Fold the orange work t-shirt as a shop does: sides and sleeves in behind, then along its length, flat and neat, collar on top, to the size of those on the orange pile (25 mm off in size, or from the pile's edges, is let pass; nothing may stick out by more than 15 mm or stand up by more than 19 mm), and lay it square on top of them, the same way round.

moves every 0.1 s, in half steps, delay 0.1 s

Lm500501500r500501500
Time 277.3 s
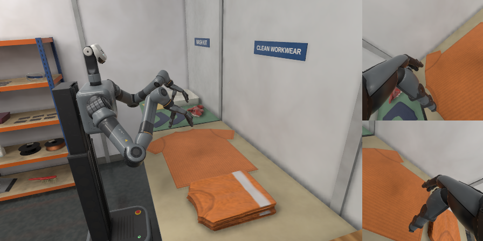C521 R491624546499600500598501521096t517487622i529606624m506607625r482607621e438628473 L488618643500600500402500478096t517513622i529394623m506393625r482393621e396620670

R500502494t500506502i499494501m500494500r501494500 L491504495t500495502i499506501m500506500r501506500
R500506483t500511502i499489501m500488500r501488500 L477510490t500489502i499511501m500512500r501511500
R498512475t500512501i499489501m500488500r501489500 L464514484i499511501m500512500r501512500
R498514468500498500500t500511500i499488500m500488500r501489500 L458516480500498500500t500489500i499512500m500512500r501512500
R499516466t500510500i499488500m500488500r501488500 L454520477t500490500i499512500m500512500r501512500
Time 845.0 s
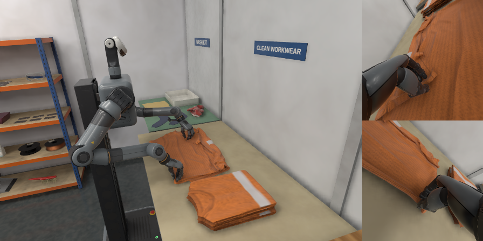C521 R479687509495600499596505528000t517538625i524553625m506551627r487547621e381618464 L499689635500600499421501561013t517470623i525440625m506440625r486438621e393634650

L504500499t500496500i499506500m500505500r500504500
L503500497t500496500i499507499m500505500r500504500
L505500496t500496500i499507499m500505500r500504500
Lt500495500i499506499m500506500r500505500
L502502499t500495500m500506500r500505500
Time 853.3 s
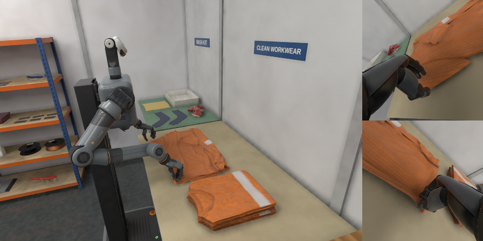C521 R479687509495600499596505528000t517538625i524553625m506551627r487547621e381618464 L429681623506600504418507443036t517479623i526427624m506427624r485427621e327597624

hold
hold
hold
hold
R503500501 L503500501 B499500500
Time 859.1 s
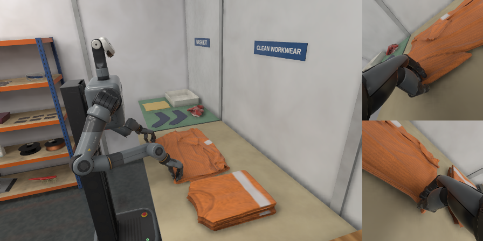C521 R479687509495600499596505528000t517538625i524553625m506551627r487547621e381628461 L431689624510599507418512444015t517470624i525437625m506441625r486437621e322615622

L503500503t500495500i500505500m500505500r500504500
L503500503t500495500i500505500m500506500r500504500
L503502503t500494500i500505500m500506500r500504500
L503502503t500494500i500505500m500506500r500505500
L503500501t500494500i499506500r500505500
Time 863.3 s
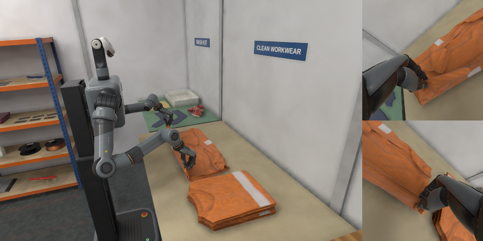C521 R496673513487599496596513526000t517538625i524553625m506551627r487547621e404635463 L466658633498600499404498473000t517462625i524447625m506449626r487453621e358628648

hold
hold
hold
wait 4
R512500504501500502500 L526500505499506503500
R525502507 L550502512498512505500
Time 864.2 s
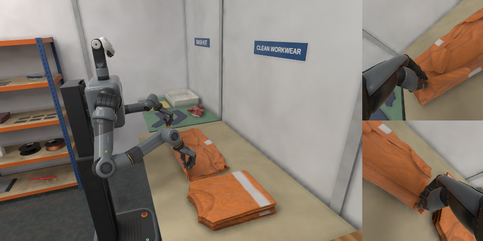C521 R497673514487599497596513526000t517538625i524553625m506551627r487547621e405635463 L468658633497600499403497475000t517462625i524447625m506449626r487453621e360628649

R532506509499500503500 L561508517498512505500
R532510509 L560514515500512504500
R526510507499500503500 L555520513500512504500
R524510506499500503500 L549524510500512504500
R524512506499500503500 L547526509500512504500
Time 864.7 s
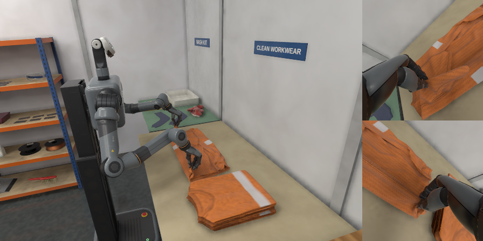C521 R505675516484599496595516526000t517538625i524553625m506551627r487547621e414637466 L483662637492600499401492486000t517462625i524447625m506449626r487453621e376629653

R522516506 L543532511500510504500
R519520505501500502500 L541536511499510503500
R517518506501500502500 L536536509499510503500
R515518505499500503500 L530536505500510504500
R514518503 L526538505500510504500
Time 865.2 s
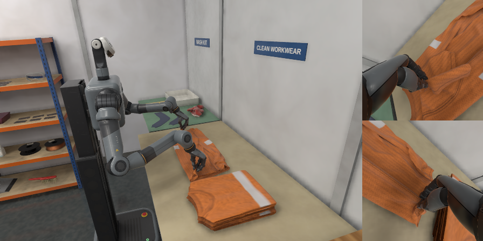C521 R510680517482598495595518526000t517538625i524553625m506551627r487547621e418637468 L493671640487599499401487495000t517462625i524447625m506449626r487453621e386629654

R512520504501502502500 L524538506501508502500
R510518503501502502500 L519536505501508502500
R507516501 L515534505501508502500
R507516501498500501500 L512534502499508503500
R505514502 L509530501499506503500
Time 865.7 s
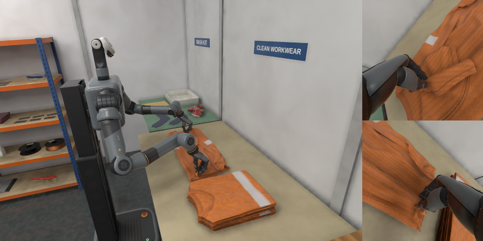C521 R512685518480598495595520525000t517538625i524553625m506551627r487547621e421638470 L498681641484599500401484503000t517461625i524447625m506449626r487453621e393629653

R504514500 L509524501501504502500
L504516500
hold
hold
hold
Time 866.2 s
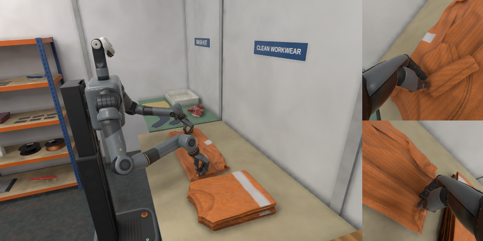C521 R513687518480598495595520525000t517538625i524553625m506551627r487547621e422638471 L500685641483598501402483506000t517461625i524447625m506449626r487453621e395629652

R500500500501500502500
hold
R500500500 L498498501500502500500
L498498501
hold
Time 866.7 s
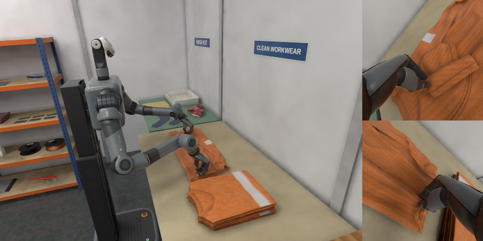C521 R513687518479598495594521525000t517538625i524553625m506551627r487547621e422638471 L500685641483599501402483506000t517461625i524447625m506449626r487453621e395629652

hold
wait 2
R502500499499500498500 L505500502
R504502499500500496500 L510502503
R504502500 L514502503
R504502500501500497500 L514502503
